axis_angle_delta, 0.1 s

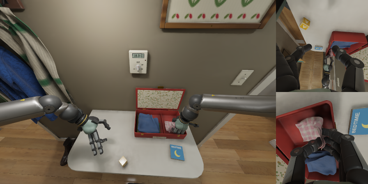R 496 -254 100, 16 1 -99, -97 17 -15, 0, tips 0 -7 142, 23 6 145, 0 11 146, -23 8 145. L 391 203 193, 0 -57 -82, 100 0 0, 49, tips 0 34 145, 23 -103 129, 0 -32 147, -23 -102 129. Base. Camera 139 5 726, 77 4 -64, 5 -100 0

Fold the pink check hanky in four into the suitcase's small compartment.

right position: 1.0 0.1 -0.1; rotation: -0.05 0.87 0.49 2.6; thumb: 0.0 0.3 -0.1; index: 0.0 0.1 0.0; middle: 0.0 -0.3 -0.2; ring: 0.0 0.1 0.0
left position: 0.0 0.0 0.0; gripper: 4.9; thumb: 0.0 0.0 0.0; index: 0.0 0.0 0.0; middle: 0.0 0.0 0.0; ring: 0.0 0.0 0.0
base: 0.0 0.0 0.0
